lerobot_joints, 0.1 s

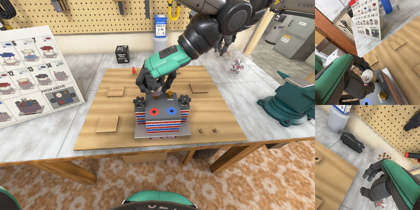R joints 116 38 -114 64 -82 53 -160, 683 -253 145, 0 0 -100, 99 11 0, 22, tips 15 28 125, 24 66 126, 6 66 125, -10 40 66, -21 39 60. L joints 136 -1 -118 90 126 -110 168, 385 24 161, 1 10 -100, 12 -99 -10, 32, tips 15 -25 124, 24 -72 125, 6 -72 124, -10 -43 56, -22 -42 51. Torso joints 291. Base. Head 3 44. Camera 114 5 394, 66 4 -75, 5 -100 0
{"right_j1.pos": 115.9, "right_j2.pos": 37.5, "right_j3.pos": -114.4, "right_j4.pos": 63.7, "right_j5.pos": -81.8, "right_j6.pos": 52.8, "right_j7.pos": -160.1, "right_grip.pos": 23, "right_thumb_x.pos": 15.4, "right_thumb_y.pos": 28.2, "right_thumb_z.pos": 124.7, "right_index_x.pos": 24.2, "right_index_y.pos": 65.7, "right_index_z.pos": 125.9, "right_middle_x.pos": 6.0, "right_middle_y.pos": 65.6, "right_middle_z.pos": 124.8, "right_ring_x.pos": -10.1, "right_ring_y.pos": 40.0, "right_ring_z.pos": 65.9, "right_little_x.pos": -21.1, "right_little_y.pos": 39.1, "right_little_z.pos": 59.6, "left_j1.pos": 135.7, "left_j2.pos": -1.2, "left_j3.pos": -118.2, "left_j4.pos": 89.5, "left_j5.pos": 125.7, "left_j6.pos": -110.4, "left_j7.pos": 168.2, "left_grip.pos": 33, "left_thumb_x.pos": 15.1, "left_thumb_y.pos": -25.2, "left_thumb_z.pos": 123.5, "left_index_x.pos": 24.1, "left_index_y.pos": -72.0, "left_index_z.pos": 124.8, "left_middle_x.pos": 6.2, "left_middle_y.pos": -72.0, "left_middle_z.pos": 124.4, "left_ring_x.pos": -9.9, "left_ring_y.pos": -43.2, "left_ring_z.pos": 56.1, "left_little_x.pos": -22.0, "left_little_y.pos": -42.1, "left_little_z.pos": 51.1, "t1.pos": 291.2, "forward.pos": 0.0, "left.pos": 0.0, "turn_left.pos": 0.0, "pan.pos": 3.1, "tilt.pos": 43.9}

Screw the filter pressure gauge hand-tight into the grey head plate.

{"right_j1.pos": 115.7, "right_j2.pos": 37.4, "right_j3.pos": -114.4, "right_j4.pos": 63.3, "right_j5.pos": -81.6, "right_j6.pos": 52.8, "right_j7.pos": -160.4, "right_grip.pos": 24, "right_thumb_x.pos": 15.4, "right_thumb_y.pos": 28.2, "right_thumb_z.pos": 124.8, "right_index_x.pos": 24.2, "right_index_y.pos": 65.5, "right_index_z.pos": 125.9, "right_middle_x.pos": 6.0, "right_middle_y.pos": 64.9, "right_middle_z.pos": 124.8, "right_ring_x.pos": -10.2, "right_ring_y.pos": 39.9, "right_ring_z.pos": 65.9, "right_little_x.pos": -21.5, "right_little_y.pos": 39.0, "right_little_z.pos": 59.6, "left_j1.pos": 134.7, "left_j2.pos": -1.7, "left_j3.pos": -118.3, "left_j4.pos": 88.6, "left_j5.pos": 125.2, "left_j6.pos": -110.2, "left_j7.pos": 167.9, "left_grip.pos": 18, "left_thumb_x.pos": 17.8, "left_thumb_y.pos": -49.1, "left_thumb_z.pos": 115.8, "left_index_x.pos": 22.1, "left_index_y.pos": -58.4, "left_index_z.pos": 121.7, "left_middle_x.pos": 6.1, "left_middle_y.pos": -59.8, "left_middle_z.pos": 121.3, "left_ring_x.pos": -10.0, "left_ring_y.pos": -43.5, "left_ring_z.pos": 56.0, "left_little_x.pos": -21.4, "left_little_y.pos": -41.3, "left_little_z.pos": 50.9, "t1.pos": 291.0, "forward.pos": 0.0, "left.pos": -0.2, "turn_left.pos": 0.0, "pan.pos": 3.1, "tilt.pos": 43.8}
